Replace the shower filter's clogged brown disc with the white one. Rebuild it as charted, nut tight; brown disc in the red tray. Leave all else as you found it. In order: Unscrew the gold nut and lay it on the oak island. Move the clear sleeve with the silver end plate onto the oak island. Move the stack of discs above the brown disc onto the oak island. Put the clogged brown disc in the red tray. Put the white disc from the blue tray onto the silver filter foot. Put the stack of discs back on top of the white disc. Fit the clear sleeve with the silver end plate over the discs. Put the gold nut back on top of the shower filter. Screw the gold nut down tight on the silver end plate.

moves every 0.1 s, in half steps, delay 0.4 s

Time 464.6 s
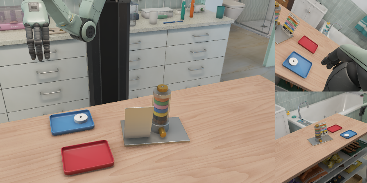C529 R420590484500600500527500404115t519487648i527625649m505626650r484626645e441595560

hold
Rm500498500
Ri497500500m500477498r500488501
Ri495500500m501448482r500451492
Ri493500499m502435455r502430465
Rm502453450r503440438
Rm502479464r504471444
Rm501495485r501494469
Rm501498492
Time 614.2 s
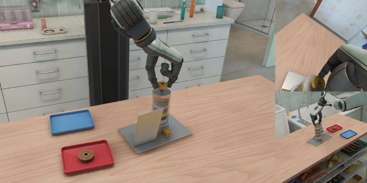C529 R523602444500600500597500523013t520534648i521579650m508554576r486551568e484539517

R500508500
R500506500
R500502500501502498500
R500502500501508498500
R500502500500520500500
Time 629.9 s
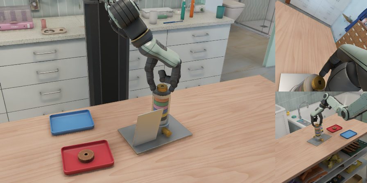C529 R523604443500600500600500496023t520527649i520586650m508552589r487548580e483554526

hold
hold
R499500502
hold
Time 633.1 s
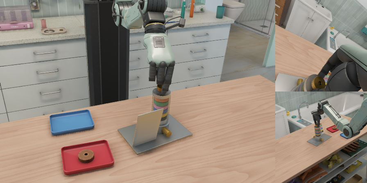C529 R523604443501600500505500400015t519532649i521577650m508554576r487552567e490575551

R500500500501574502500
R500500500501574502500
R500500500501574502500
R500498500502564501500
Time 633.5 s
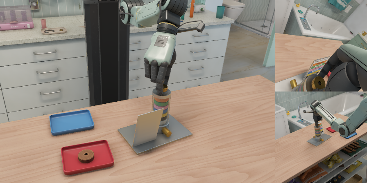C529 R523605443501600499452500412015t519532649i521577650m508554576r487552567e498572549

R500498500502552501500
R501500498502548501500
R500500500502546501500
R500500500502542501500
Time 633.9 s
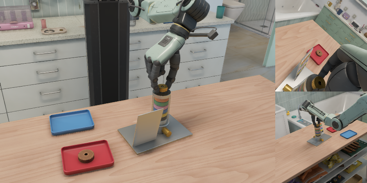C529 R523605444500600499413500451015t519532649i521577650m508554576r487552567e507561540

R500500500502534501500
R499498502502522501500
R498498501502510499500
hold
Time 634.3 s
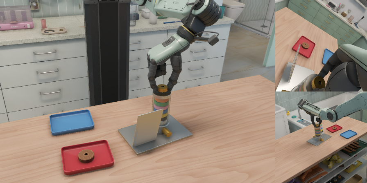C529 R523605443500600499401500485014t519532649i521577650m508554576r487552567e513548531

hold
Rt503511498i501491498
R500500500500498500500t501504499i500497499
R500500500500496500500t499500500i500501500
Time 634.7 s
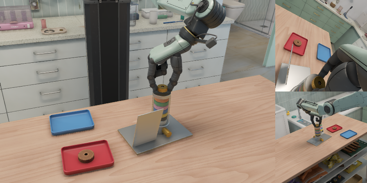C529 R523605444500600500400500499015t519532649i521577650m508554576r487552567e515537525

R500500500500494500500t500499500
R501500498500490500500
R501500498500484500500t500499500i500501500
R501500498500472500500t500497500i500502500
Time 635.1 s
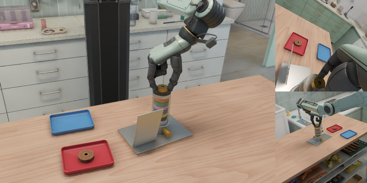C529 R523605443500600500400500498016t520531649i521578650m508554576r487552567e515537525

R501500498499460502500t500495500i499506500m500499504r500498504
R500500500499456502500t500497500m500498508r500498506
R498500501500456500500t500499500i499503500m500498509r500499506
R498500501500450500500m500499508r500499507
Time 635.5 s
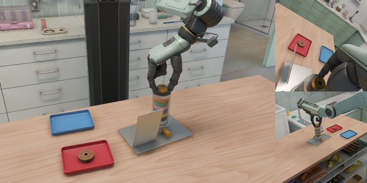C529 R523604443501600500401501487018t519530649i521580650m508554576r487552567e514542527

R500502500500440500500t500501500m500500503r500499506
R500502500500430500500m500500503r500498505
R500500500498426499500m500500503r500499503
R500500500499426498500
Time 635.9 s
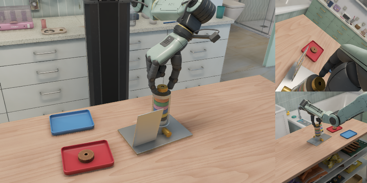C529 R523604443500600500411500455023t519526649i520585650m508552584r487550573e510555536

R500500500501426498500
R501502498500428500500
R501502498501430498500
R500502500501430498500
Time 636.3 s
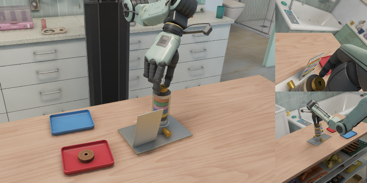C529 R523604443500600500447500415022t519527649i520585650m508552588r487548579e502568546

R500500500501430498500
R501500498501430498500
R501500498501432498500
R502500501501432498500
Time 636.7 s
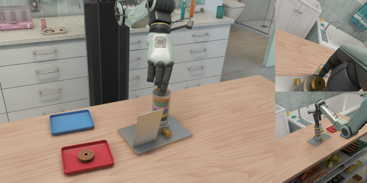C529 R523604443499600500500500400022t519527649i520585650m508552589r487548580e493574550

R502500501502430499500
R500502500502428499500
R501500498503428497500
R500500500503426497500
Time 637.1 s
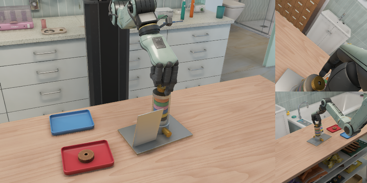C529 R523604443499600499551500414022t519527649i520585650m508552589r487548580e487573548

R502498501502432499500
R502498501502444499500
R501498502502452499500
R499498502500452500500
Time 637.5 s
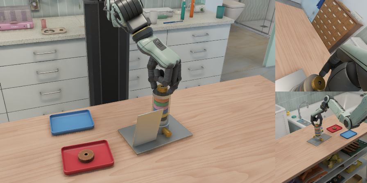C529 R523605443500600499588500453022t519527649i520585650m508552589r487548580e483566538

R499498502500456500500
R500500500502466501500
R500500500502476501500
hold
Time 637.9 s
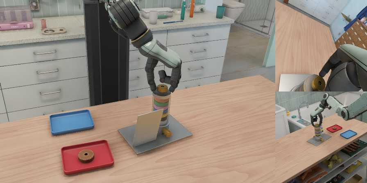C529 R524605443500600500600500495022t519527649i520585650m508552589r487548580e483553526

hold
hold
Rt500504500i500496500
R500500500500502500500t500506500i500494500
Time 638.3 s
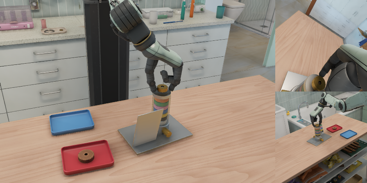C529 R524605443500600500598500518022t519527649i520585650m508552589r487548580e484540517

Rt500506500i501494500
R500500500500502500500t500501500i501494500
R500500500500504500500t500502499i500497499
R500500500500506500500t501508498i501493498m500500499r500500499
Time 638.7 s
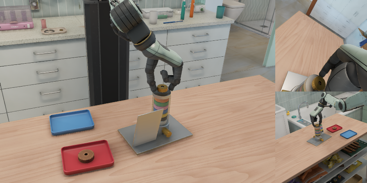C529 R524604443500600500598500518019t519529649i520583650m508552589r487548580e484540517

R500500500500510500500t501514497i501489497m500500496r500500496
R500500500500518500500t501516496i502486496
R500498500498532499500m500500496r500500496
R500498500498544499500t502515496m500500496r500500497
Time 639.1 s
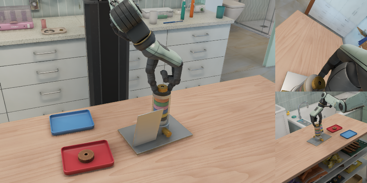C529 R524604443500600500599500516016t519531649i520580650m508552589r487548580e484541518

R500498500500548500500m500500496r500500497
R501500498500552500500m500500496r500501497
R501500498500560500500m500500496r500501497
R500498500500570500500
